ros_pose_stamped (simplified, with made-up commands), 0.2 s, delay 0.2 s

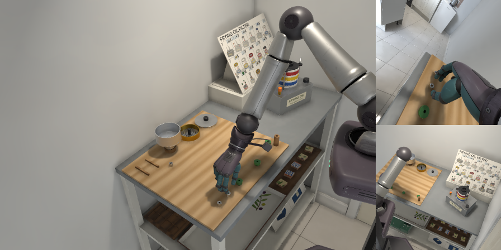R 460 112 919, 1 5 -100, 32 95 5, 33, tips 15 23 124, 24 71 126, 6 71 126, -10 40 66, -21 40 59. Base. Camera 198 854 1769, 39 -71 -59, -90 -42 -8
pose: {position: {x: 0.4596, y: 0.1118, z: 0.9193}, orientation: {x: 0.160, y: 0.987, z: 0.026, w: 0.002}}
gripper: {position: 0.0331}
thumb: {thumb_x: 0.0152, thumb_y: 0.0226, thumb_z: 0.1243}
index: {index_x: 0.0236, index_y: 0.0708, index_z: 0.1255}
middle: {middle_x: 0.0062, middle_y: 0.0705, middle_z: 0.1255}
ring: {ring_x: -0.0096, ring_y: 0.0400, ring_z: 0.0664}
little: {little_x: -0.0209, little_y: 0.0396, little_z: 0.0592}
base: {forward: 0.0000, left: 0.0000, turn_left: 0.000}

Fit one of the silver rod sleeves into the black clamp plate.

pose: {position: {x: 0.4601, y: 0.1187, z: 0.9176}, orientation: {x: 0.159, y: 0.987, z: 0.031, w: 0.004}}
gripper: {position: 0.0328}
thumb: {thumb_x: 0.0153, thumb_y: 0.0222, thumb_z: 0.1244}
index: {index_x: 0.0236, index_y: 0.0707, index_z: 0.1256}
middle: {middle_x: 0.0062, middle_y: 0.0707, middle_z: 0.1256}
ring: {ring_x: -0.0096, ring_y: 0.0401, ring_z: 0.0666}
little: {little_x: -0.0216, little_y: 0.0396, little_z: 0.0592}
base: {forward: 0.0000, left: 0.0001, turn_left: 0.000}
